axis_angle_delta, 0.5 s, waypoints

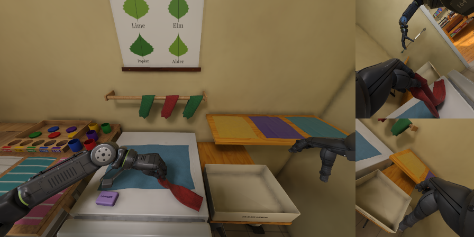R 375 -386 370, 0 0 -100, 100 0 0, 81, tips 13 -10 103, 18 89 104, 3 90 105, -11 90 102, -24 88 86. L 391 55 270, 0 -46 -89, -1 89 -46, 0, tips 14 -37 105, 18 -45 106, 3 -40 106, -10 -38 102, -23 -40 92. Base. Head 0 32. Camera 142 -1 668, 85 0 -53, 0 -100 0

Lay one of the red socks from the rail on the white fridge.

right position: 0.0 0.0 0.0
left position: 0.0 9.3 -9.5; rotation: -1.00 -0.06 -0.02 4.2; gripper: 0.0; thumb: 0.5 -4.3 -2.8; index: -0.3 2.7 -1.4; middle: 0.2 1.4 -0.9; ring: 0.0 0.0 0.0
base: 0.0 0.0 0.0
